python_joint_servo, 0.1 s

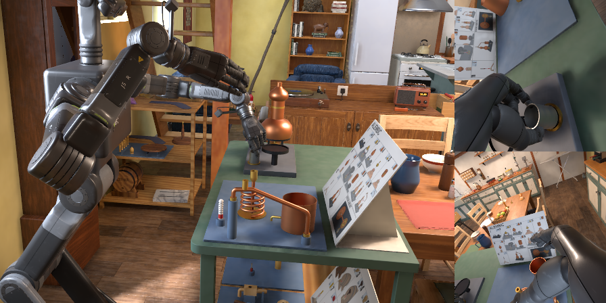R joints 56 72 -8 124 93 -73 86, 389 -235 445, 22 83 -52, 96 -27 -1, 96, tips 15 -12 123, 21 106 124, 4 106 125, -13 107 122, -28 104 102. L joints 55 70 -59 90 97 -57 -66, 488 389 69, 25 20 -95, -32 94 11, 22, tips 15 -21 124, 15 -69 125, 6 -45 62, -10 -43 56, -22 -42 51. Torso joints 365. Base. Camera 463 -1359 609, -5 95 -30, 100 6 3
right.servo_j([0.980, 1.254, -0.138, 2.172, 1.624, -1.276, 1.504])
right.gripper.move(0.096)
right.move_thumb(0.015, -0.012, 0.123)
right.move_index(0.021, 0.106, 0.124)
right.move_middle(0.004, 0.106, 0.125)
right.move_ring(-0.013, 0.107, 0.122)
right.move_little(-0.028, 0.104, 0.102)
left.servo_j([0.958, 1.214, -1.032, 1.571, 1.692, -1.000, -1.155])
left.gripper.move(0.022)
left.move_thumb(0.015, -0.021, 0.124)
left.move_index(0.015, -0.069, 0.125)
left.move_middle(0.006, -0.045, 0.062)
left.move_ring(-0.010, -0.043, 0.056)
left.move_little(-0.022, -0.042, 0.051)
torso.move(0.365)
base.move(0.000, 0.000, 0.000)

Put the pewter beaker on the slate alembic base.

left.servo_j([0.942, 1.219, -1.021, 1.562, 1.729, -0.982, -1.184])
left.gripper.move(0.007)
left.move_thumb(0.017, -0.034, 0.122)
left.move_index(0.017, -0.058, 0.122)
left.move_middle(0.006, -0.044, 0.063)
left.move_little(-0.021, -0.041, 0.051)
